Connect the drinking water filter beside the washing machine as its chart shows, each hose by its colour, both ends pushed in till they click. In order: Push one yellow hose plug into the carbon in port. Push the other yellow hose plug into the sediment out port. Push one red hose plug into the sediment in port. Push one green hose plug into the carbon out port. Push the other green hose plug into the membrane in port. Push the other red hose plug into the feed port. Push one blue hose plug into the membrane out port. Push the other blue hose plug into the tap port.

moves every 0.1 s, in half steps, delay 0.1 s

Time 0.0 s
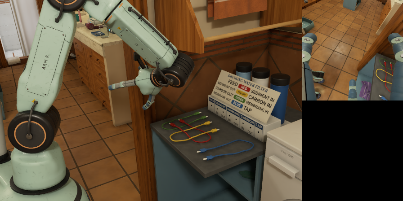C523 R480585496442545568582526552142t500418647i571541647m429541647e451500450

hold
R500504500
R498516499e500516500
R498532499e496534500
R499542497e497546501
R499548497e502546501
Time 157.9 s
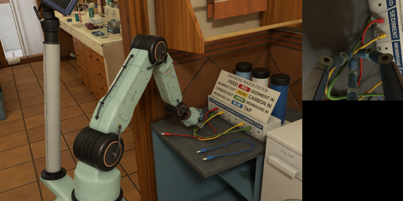C523 R547671585548564560588461471012t500489648i517510646m490506648e495556511

R465498491500474500500
R466502493500472500500
R465502495500470500500
R465502495499470502500
R467504496499472502500
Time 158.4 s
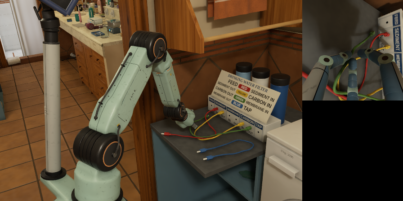C523 R537670583533564569592461492012t500490648i517510646m490506648e495552507

R473516504502474501500
R480528512502476501500
R490532513500482500500
R496526509500488500500
R500514506
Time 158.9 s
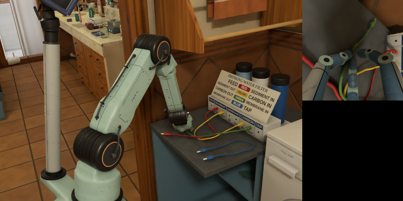C523 R530675584516564575591461513012t500489648i517510646m490506648e499556508

hold
hold
hold
Rt500495498m497501498
hold
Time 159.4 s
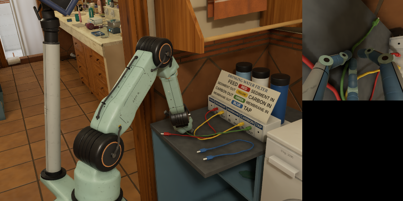C523 R530677585514564576591461515012t500489648i517510646m490506648e500558509

Rt500496499
hold
hold
hold
hold
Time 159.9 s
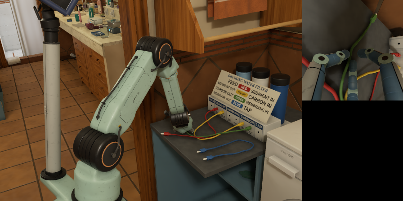C523 R530677585514564576591461515017t500485646i517510646m487508646e500558509

hold
hold
R499500513500498500500
R501502526500496500500
R501502530500496500500
R503500531500496500500
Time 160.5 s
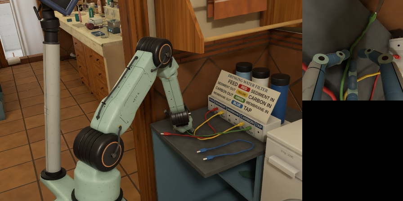C523 R530677588513564576591461517017t500485646i517510646m487508646e500559510

R505500536500494500500
R507500542500494500500
R509500542500496500500
R509500542500496500500
R509500538500496500500
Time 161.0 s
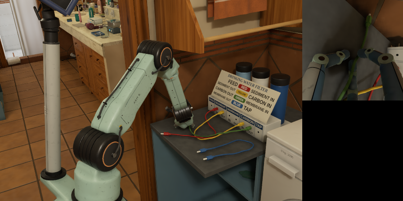C523 R531677598510564576590462521017t500485646i517510646m487508646e500563514

R507500531500496500500
R506500528500496500500
R504500527500496500500t500499501
R502500518
hold
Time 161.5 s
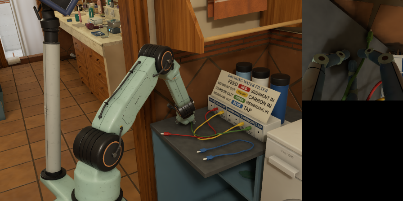C523 R533677607507564576589462525017t500485646i517510646m487507646e501567517

R500500500
hold
R502500501
R503498503503510499500t500498500
R505496504504522500500
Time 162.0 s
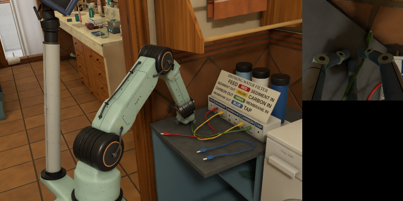C523 R534677608507564576589462524018t500484647i517510646m487507646e501567517

R507494505507528498500t500500499
R509494506510528497500t500501500
R509494506512528496500
R511492504515528495500t500501500
R511492504518526492500
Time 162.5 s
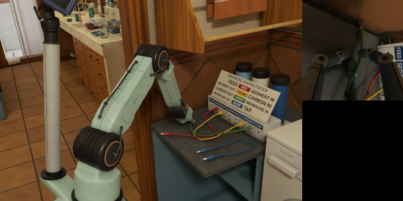C523 R536675609528557578591459497018t500484647i517510646m487507646e497566519

R511492504519524490500
R510494502519520490500
R506494500516516491500
hold
R502498501503502497500
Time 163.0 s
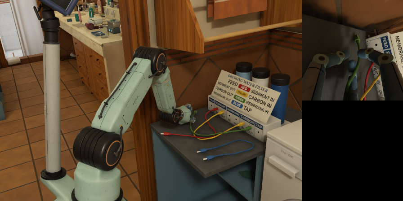C523 R539673610546542579585455474017t500485647i517510646m487507646e495570523

hold
hold
R492500499497492503500
R482502497491482505500
R477504493486476508500
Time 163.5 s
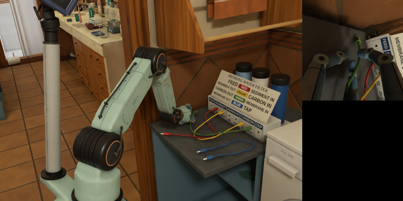C523 R538673610542543580587455478017t500485647i517510646m487507646e495570523

R474506490484472509500
R471504486483472506500
R470504484483472504500
R469504481483472504500
R469504479485472505500
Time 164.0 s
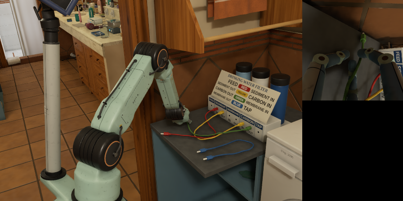C523 R529674606519557580591459508017t500485647i517510646m487507646e497565518

R471504476488474502500
R475502475491478501500
R479500477493482502500
R483500483497484501500
R491500490
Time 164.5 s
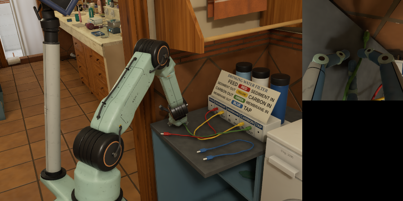C523 R522675600502564577587461530017t500485647i517510646m487507646e498561514

hold
hold
hold
R509502504
R518504509
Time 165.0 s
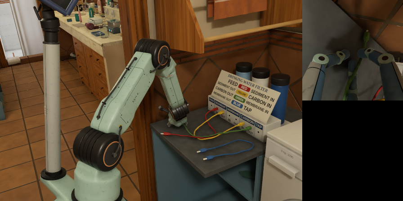C523 R521675599500564577586462532017t500485647i517510646m487507646e498561513

R525506514
R528506517
R531502519
R531500519
R526502515
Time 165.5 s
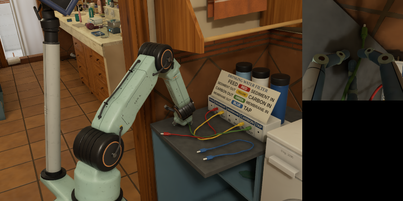C523 R529676603500564577586462532017t500485647i517510646m487507646e501564515

R522502511
hold
R504500501
hold
hold
Ri511506500
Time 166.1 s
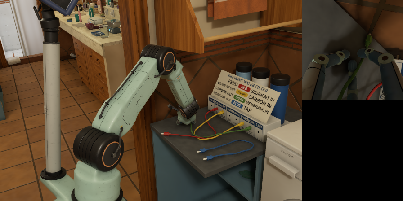C523 R533677605500564577586462532017t500485647i517510646m487507646e503567515

hold
Ri511506500
hold
hold
hold
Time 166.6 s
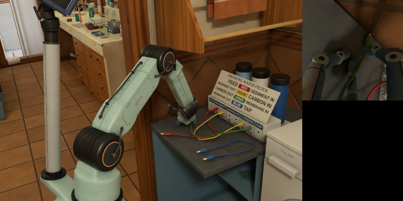C523 R533677605500564577586462532027t500485647i529517646m487507646e503567515

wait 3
R503498503500512500500
R505498504500522500500
R507500503500528500500
R510500502500532500500
R507500503502532501500
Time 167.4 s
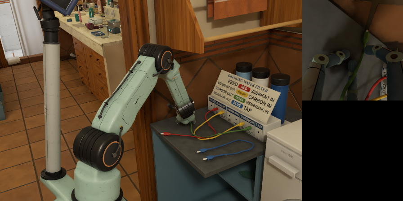C523 R534676606510564576590462520027t500485647i530517646m487507646e500566516

R507498505503532499500
R507498503503528497500
R508498501503524497500
R504500500503514499500
hold
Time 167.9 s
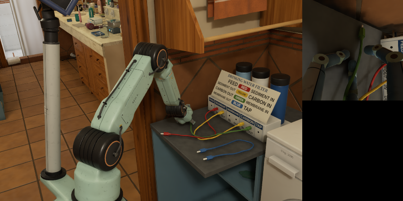C523 R537676606531562572592461494027t500485647i530517646m487507646e496565519

hold
hold
R493500497500504500500
R486500492500508500500
R483500489500512500500
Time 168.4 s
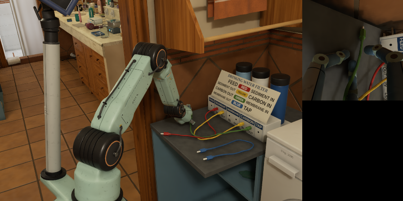C523 R537676606533561572591461491027t500485647i530517646m487507646e495565519

R481500488500514500500
R480500486500514500500
R480500486500514500500
R484500485500512500500
R489500489500510500500
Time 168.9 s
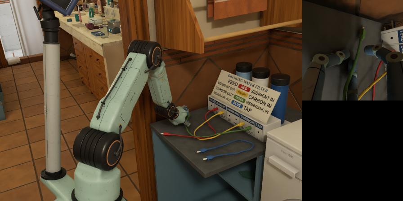C523 R532676602542561567590461480027t500485647i530517646m487507646e491563520

hold
R498500499
hold
hold
R498498499503492497500
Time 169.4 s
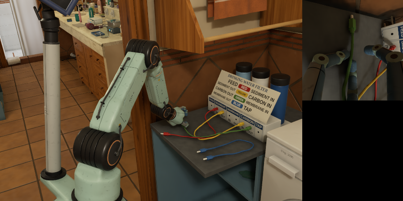C523 R530676601545561565589461476027t500485647i530517646m487507646e489562520

R496496500509486493500
R496494500514486491500
R496494499514488491500
R496496499514492492500
R498498499513496494500
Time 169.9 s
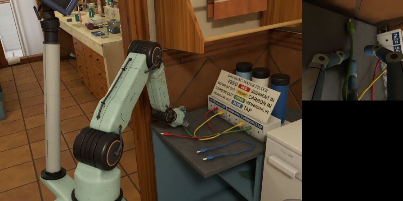C523 R529674601541552574588457481027t500485647i530517646m487507646e491563520

R500498500508498497500
hold
hold
hold
Rt500491500
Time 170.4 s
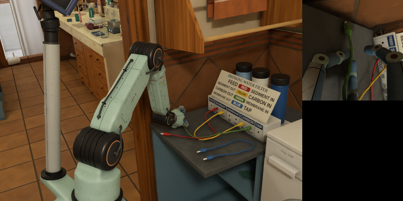C523 R529674601541547578588456481027t500485647i530517646m487507646e492565521

hold
hold
hold
hold
hold
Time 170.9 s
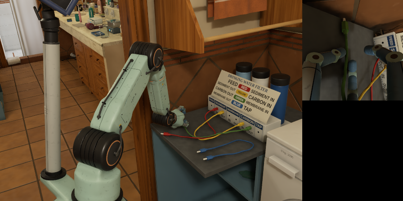C523 R529674601541547578588456481033t500476647i530517646m487507646e492565521

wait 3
Rt500513501m506497500
hold
Rt500514499m505497500
hold
hold
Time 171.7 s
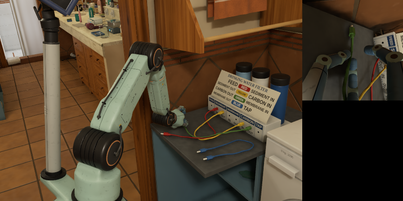C523 R529674601541547578588456481022t500488648i530517646m491506647e492565521

hold
hold
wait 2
R499484497
R498468493500502500500
R501462487500506500500
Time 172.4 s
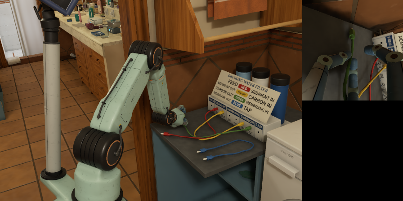C523 R529671601541547578588456480022t500488648i530517646m492507647e492563520

R506462485500510500500
R511460478500516500500
R514460471500524500500
R516470465500528500500
R520482461500532500500
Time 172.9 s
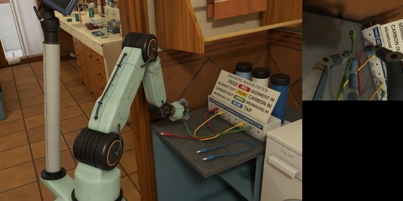C523 R532661594552547571584456467022t500488648i530517646m492507647e488554514

R523492458500534500500
R528496457497534501500
R531498459497532501500
R535500460497532501500
R534502464497530501500
